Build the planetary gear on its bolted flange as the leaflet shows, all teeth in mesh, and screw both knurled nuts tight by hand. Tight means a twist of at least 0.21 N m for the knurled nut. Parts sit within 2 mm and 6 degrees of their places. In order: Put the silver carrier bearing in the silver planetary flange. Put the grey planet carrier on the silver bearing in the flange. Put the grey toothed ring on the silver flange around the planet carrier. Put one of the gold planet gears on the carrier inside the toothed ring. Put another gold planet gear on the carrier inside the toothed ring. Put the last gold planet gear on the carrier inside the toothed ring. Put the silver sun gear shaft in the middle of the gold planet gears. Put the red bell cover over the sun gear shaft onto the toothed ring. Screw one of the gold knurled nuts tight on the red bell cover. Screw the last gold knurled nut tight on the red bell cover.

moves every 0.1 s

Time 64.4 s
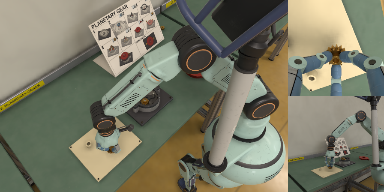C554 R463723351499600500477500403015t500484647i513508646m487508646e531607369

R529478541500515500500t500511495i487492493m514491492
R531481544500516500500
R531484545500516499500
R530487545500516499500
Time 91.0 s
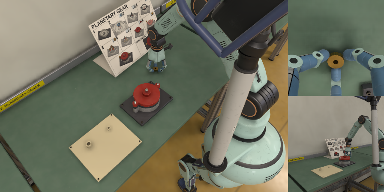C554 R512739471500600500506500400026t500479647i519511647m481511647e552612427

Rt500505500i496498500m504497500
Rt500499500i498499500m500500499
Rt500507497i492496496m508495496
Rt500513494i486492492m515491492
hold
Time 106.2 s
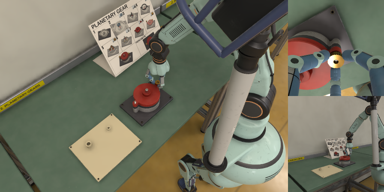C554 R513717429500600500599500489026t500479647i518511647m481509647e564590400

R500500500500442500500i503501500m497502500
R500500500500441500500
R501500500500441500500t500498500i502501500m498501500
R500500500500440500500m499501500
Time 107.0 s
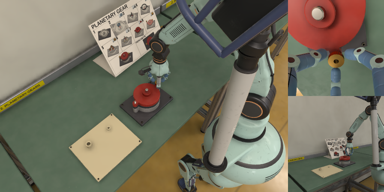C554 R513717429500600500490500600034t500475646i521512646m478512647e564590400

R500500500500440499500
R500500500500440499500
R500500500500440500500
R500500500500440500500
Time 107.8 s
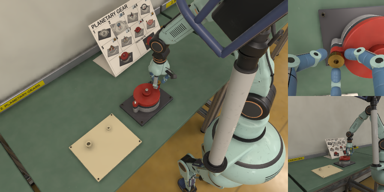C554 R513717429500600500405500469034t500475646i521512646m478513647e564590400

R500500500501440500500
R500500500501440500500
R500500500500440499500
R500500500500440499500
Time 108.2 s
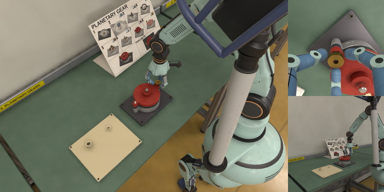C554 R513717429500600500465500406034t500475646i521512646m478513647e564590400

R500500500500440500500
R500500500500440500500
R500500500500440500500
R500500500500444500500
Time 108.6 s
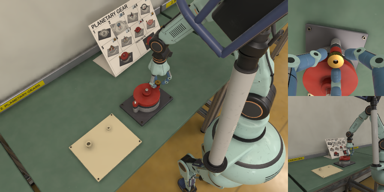C554 R513717429500600500551500414034t500475646i521512646m478513647e564590400

R500500500500465500500
R500500500500487500500
hold
hold
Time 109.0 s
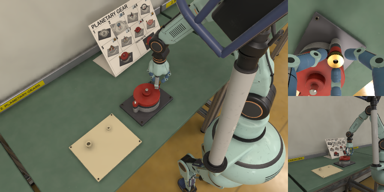C554 R513717429500600500576500435034t500475646i521512646m478513647e564590400

hold
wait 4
Rt500505500i496498500m505497500
R500501500
Rt500505500i496498500m505497500
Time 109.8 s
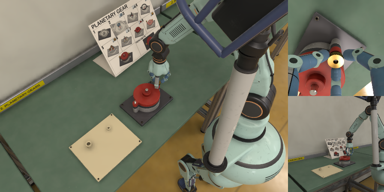C554 R513717429500600500576500434026t500479647i519511647m482510647e564590400

Ri496498500m505497500
Rt500499500i498499500m501500500
Rt500505498i494496497m507496496
R500500500t500510496i488493494m513493493
Rt500514494i484491491m517490490
R500500500500514500500
R500500500500537500500t500509496i490494494m511493494
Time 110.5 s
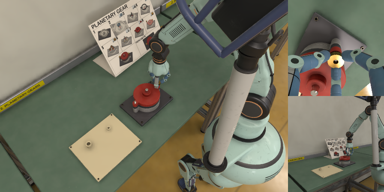C554 R513717429500600500570500428022t500481646i517510646m484510646e564590400

R500499500500553500500i490494495
R500499500500560500500i489493494m512492494
R501500500500560500500t500511495i487492493m513491493
R501500500500560500500t500512495i485492493m515490492
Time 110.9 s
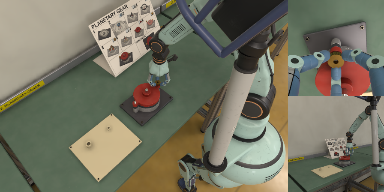C554 R513718429500600500494500400022t500480646i517509646m484510646e564590400

R500500500500561500500t500513494i485491492m515490491
R500500500500560500500
R501499500500560500500
R501499500500560500500
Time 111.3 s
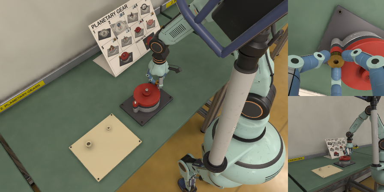C554 R513718429500600500418500443022t500481646i517510646m484510646e564590400

R500500500500560500500
R500500500500560500500
R501499500500560500500
R501499499500560501500
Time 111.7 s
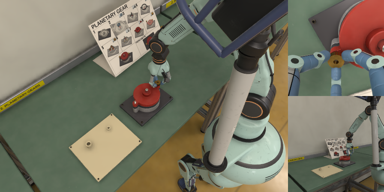C554 R513718429501600501404500528022t500481646i517510646m484510646e563590400

R500500499500561501500
R500500500500560500500
R500499500500560500500
R500499499500560501500
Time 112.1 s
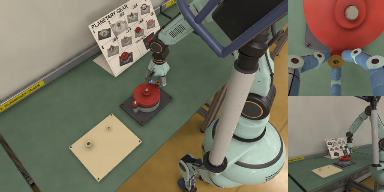C554 R513718429501600500463500593022t500481646i517510646m484510646e563590400

R500500499500560501500
R500500500500560500500
R500499500500560500500m514489492
R500499500500560500500
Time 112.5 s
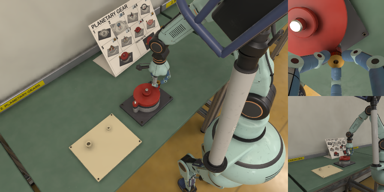C554 R513718429500600500549500587022t500481646i517510646m484510646e564590400

R500500500500560501500
R500500500500560501500
R500499500500560500500
R500500500500560500500
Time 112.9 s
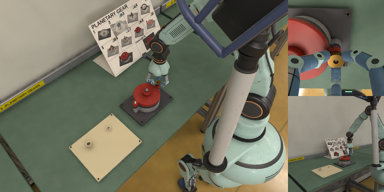C554 R513718429500600500599500516022t500481646i517510646m484509646e564590400

R500500500500547500500
R500499500500523500500
R500500500500506500500
Rt500509496i489494495m509492495
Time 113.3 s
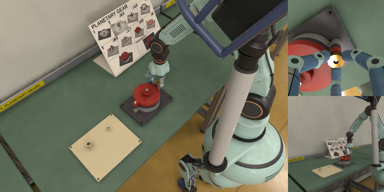C554 R513718429500600500597500474022t500481646i517510646m484509646e564590400

hold
Rt500504499i495497498m505496498
Rt500501500i500499500m501500500
R500500500500486500500t500498500i502501500m499501500
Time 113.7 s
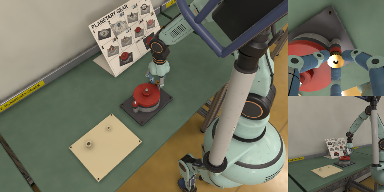C554 R513718429500600500597500474024t500480647i517510646m483510647e564590400

R500500500500462500500t500496500i503502500m497502500
R500500500500446500500t500497499i503501499m497502499
R500500500500441500500i502501500
R500500500500440500500t500499500i502501500m498501500
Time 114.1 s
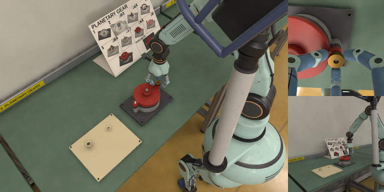C554 R513718429500600500591500542031t500476646i520512646m480511646e564590400

R500500500500440500500
R500500500500440500500
R500500500500440500500t500499500m499501500
R500500500500441500500
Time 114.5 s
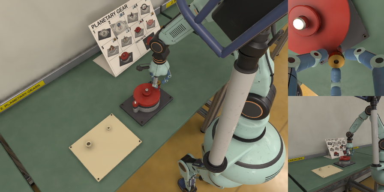C554 R513718429500600500523500597033t500475646i522512646m479512646e564590400

R500500500500441500500
R500500500500441500500
R500500500501440500500
R500500500501439500500
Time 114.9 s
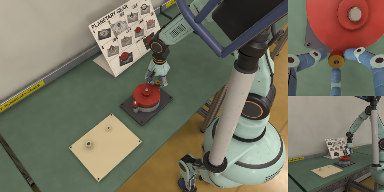C554 R513718429500600500439500579034t500475646i522512646m478513646e564590400

R500500500500440499500
R500500500500441499500
R500500500500440500500
R500500500500440500500
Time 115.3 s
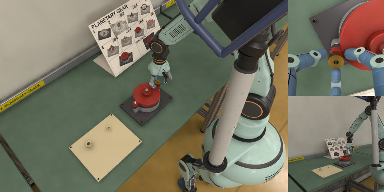C554 R513718429500600500400500502034t500475646i522512646m478513646e564590400

R500500500500440500500
R500500500500441500500
R500500500500441500500
R500500500501440500500
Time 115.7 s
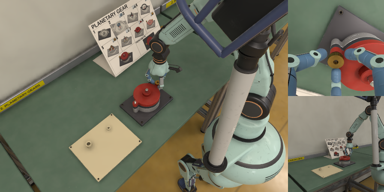C554 R513718429500600500436500423034t500475646i522512646m478513646e564590400

R500500500501439500500
R500500500500441499500
R500500500500441499500
R500500500500440500500
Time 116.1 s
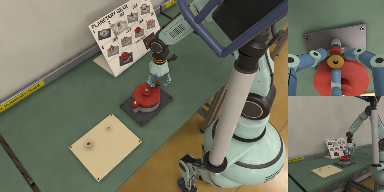C554 R513718429500600500520500402034t500475646i522512646m478513646e563590400

R500500500500440500500
R500500500500453500500
R500500500500477500500
hold
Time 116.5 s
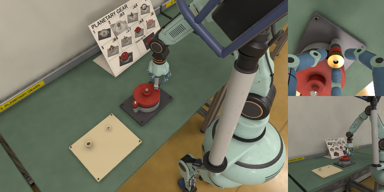C554 R513718429500600500575500434034t500475646i522512646m478513646e564590400

hold
Rt500504500i496498500m504498500
hold
Rt500504500m504498500
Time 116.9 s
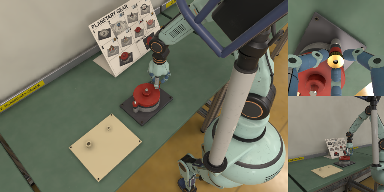C554 R513718429500600500575500434028t500478646i519511646m481511646e564590400

Rt500504500i496498500m504498500
Rt500499500i496498500m504498500
Rt500501500i499500500m501499500
Rt500506498i494496497m506496497
Rt500511495i488493493m512493493
R500500500500504500500t500514494i484491491m516491491
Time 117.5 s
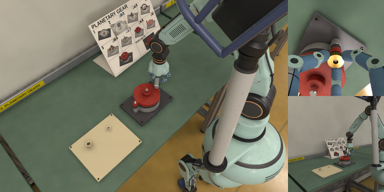C554 R513718429500600500575500433023t500480646i516510646m484510646e564590400

R500500500500524500500
R500500500500547500500t500512495i485491492
R500499500500558500500m514490492
R500499500500559500500i485492492m514489492
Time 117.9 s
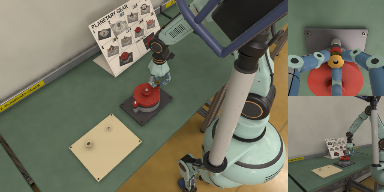C554 R513718429500600500516500401022t500480646i517509646m484511646e563590400

R500500500500560500500
R500500500500560500500
R500499500500560500500
R500499500500561500500
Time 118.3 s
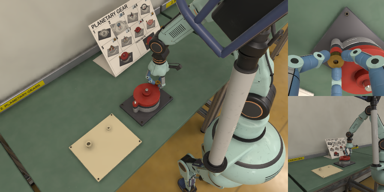C554 R513718429500600500433500426022t500480646i517509646m484510646e563590400

R500500500500560500500
R501500500500560500500
R501499500500559500500
R501500500500560500500
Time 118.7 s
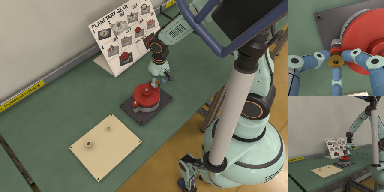C554 R513718429501600500400501506022t500481646i516509646m484510646e563590400

R500500500500560500500
R500499500500561501500
R501500500500560501500
R501500500500560500500i484493492m513488492
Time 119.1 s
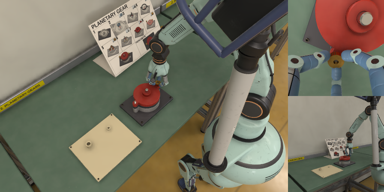C554 R513718429500600500443500582022t500481646i517509646m484510646e563590400

R500499500500560500500
R500499499500560500500
R501500499500560500500
R501500500500560500500
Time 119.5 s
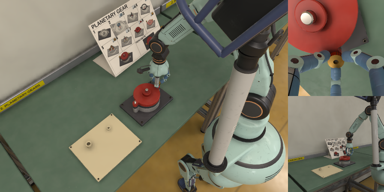C554 R513718429501600500528500596022t500481646i516510646m484509646e563591400

R500499500500560500500
R500499499500560500500
R500500499500560501500i486491492m515490492
R500500499500561501500
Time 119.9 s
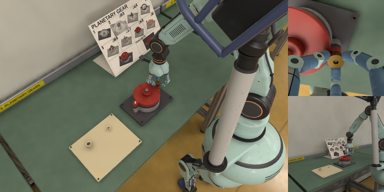C554 R513718429500600500593500537022t500481646i516510646m484509646e563591400

R500499500500560500500
R500499500500556499500
R500500500500535500500
hold
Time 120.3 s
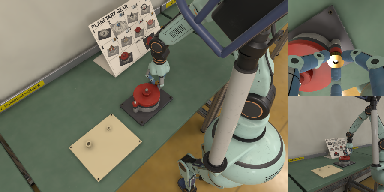C554 R513718429500600500597500474022t500480646i516509646m484510646e563591400

R500499500500502500500
hold
hold
Rt500509496i489494494m511492494
R500500500500495500500t500503498i496498498m504497498
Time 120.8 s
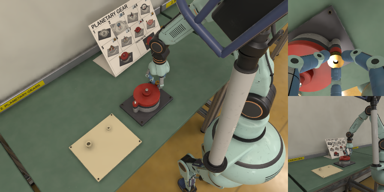C554 R513718429500600500597500475023t500480646i516510646m484510646e563590400

R500500500500476500500t500499500i501501500m499501500
R500500500501456500500t500497500i503501500m497502500
R500500500501446500500t500496500i504501500m497502500
R500500500500443500500m498502500
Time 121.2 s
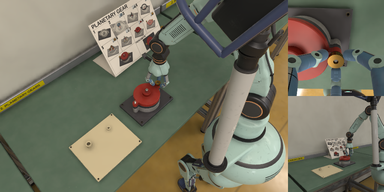C554 R513718429500600500592500538030t500476646i520511646m480511646e563590400

R500500500500443500500i502501500m498502500
R500500500500443500500m498501500
R500500500500443499500i501501500
R500500500500444499500
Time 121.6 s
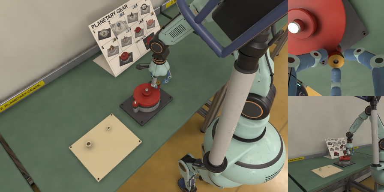C554 R513718429501600500532499595033t500475646i521512646m478513646e563590400

R500500500500443500500t500499500
R500500500500444500500
R500500500500444500500
R500500500500444500500
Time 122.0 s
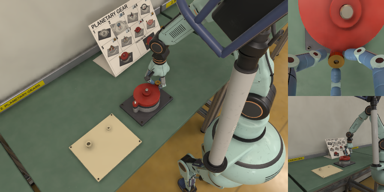C554 R513718429500600500451500587034t500474646i521513646m478513646e563590400

R500500500500444499500
R500500500500443499500
R500500500500443500500
R500500500500444500500
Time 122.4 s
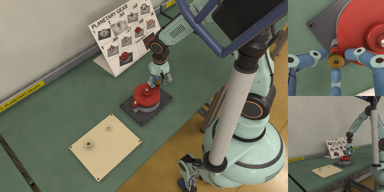C554 R513718429500600500402500520034t500474646i521513646m478513646e563590400

R500500500500444500500
R500500500500444499500
R500500500500443499500
R500500500500443500500
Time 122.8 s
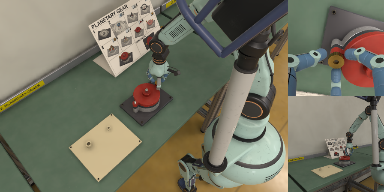C554 R513718429500600500420501440034t500474646i521513646m478513646e563591400

R500500500500444500500
R500500500500444500500
R500500500500444500500
R500500500500448500500
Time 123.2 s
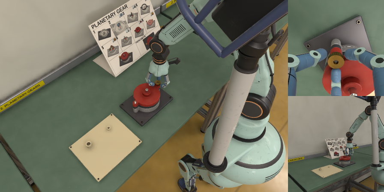C554 R513718429500600500490500400034t500474646i521513646m478513646e563590400

R500500500500467500500
hold
hold
hold
R500500500500500500500t500504500i497498500m504498500
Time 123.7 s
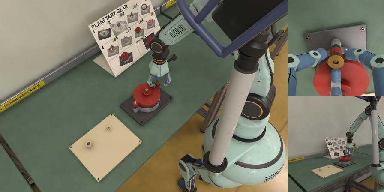C554 R513718429500600500510500401034t500475646i521513646m478512646e563590400

hold
Rt500504500i497498500m504498500
Rt500504500i497498500m504497500
Rt500504500i497498500m500499500
Rt500499500i496498500
Rt500506497i492495496m510494495
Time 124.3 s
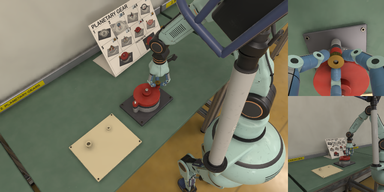C554 R513718429500600500510500401024t500480646i517510647m482510647e563590400

Rt500519490i477487485m526485484
Rt500525486i471483478m532482477
R500499500i472484480m530483478
Rt500523487
hold
hold
R500498500
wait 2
R500498500500524500500t500527483i467482474m534479472
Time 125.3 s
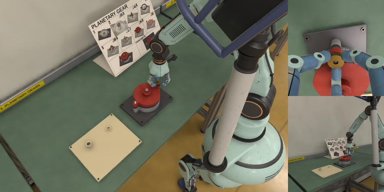C554 R513718429500600500506500400021t500481645i516509645m484510646e563591400

R500498500500549500500t500523488i472485481m529482479
R500498500500559500500t500526485i468483476m532480475
R500498499500558500500t500528482i465482471m535478470
R500498499500559500500t500531480i462480467m538477466
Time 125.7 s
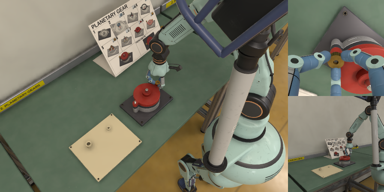C554 R513718429500600500428500430021t500482645i516509645m484509646e563591400

R500498500500559500500
R500498500500559500500
R500498500500559500500
R500498500500559500500
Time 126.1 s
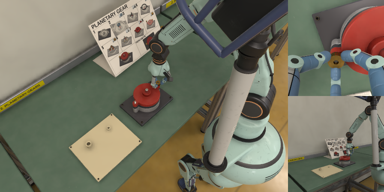C554 R513718429500600500401500511020t500482645i516509645m484509646e563591400

R500498500500559500500
R500498500500559500500
R500498500500559500500
R500498500500560501500
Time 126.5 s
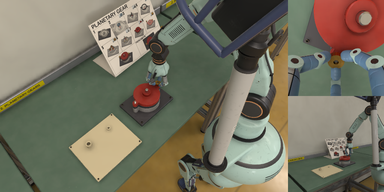C554 R513718429501600500445500584020t500482645i516508645m484509646e563591400

R501498500500557501500t500526484i467483474m534480473
R501497500500544500500t500525486i468484476m533481475
R500497500500530500500t500528482i464482471m535479470
R500498499500522500500t500531480i461481467m538477466
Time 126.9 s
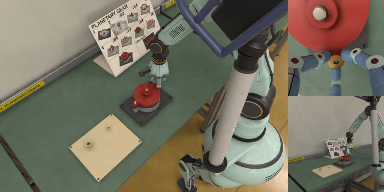C554 R513718429501600500498500600021t500482645i516508645m484510646e563591400

R500498500500517500500
R500497500500514500500
R500497500500512500500
R500498500500510501500
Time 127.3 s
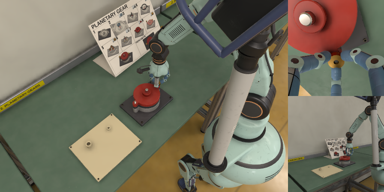C554 R513718429501600500522500598020t500482645i516508645m484510646e563591401

R500498500500508501500
R500497500500507500500
R500497500500507500500i460482466m537476466
R500498500500507500500
